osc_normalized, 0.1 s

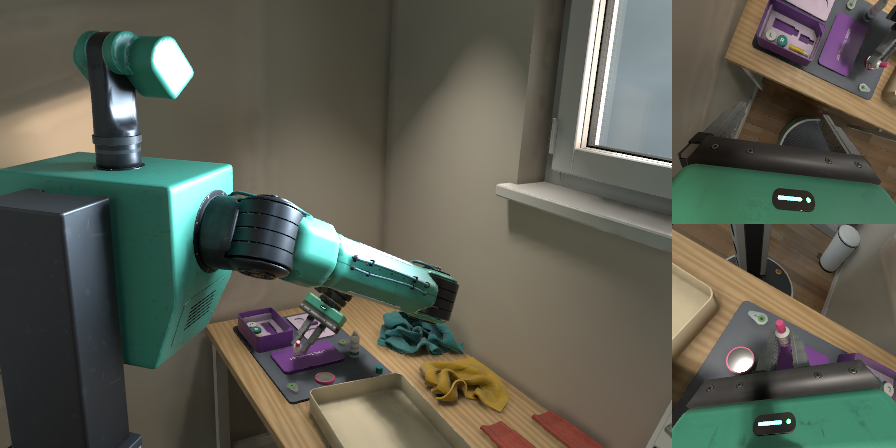R 502 -150 93, -54 43 -73, 22 90 37, 19. L 475 141 219, 35 -24 -91, -53 -85 2, 110. Base. Camera -774 -633 812, 92 28 -28, 30 -95 2

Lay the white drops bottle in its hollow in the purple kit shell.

[0.096, 0.089, 0.000, 0.042, -0.228, 0.090, 0.70, 0.000, 0.000, 0.000, 0.000, 0.000, 0.000, -1.00, 0.000, 0.000, 0.000]
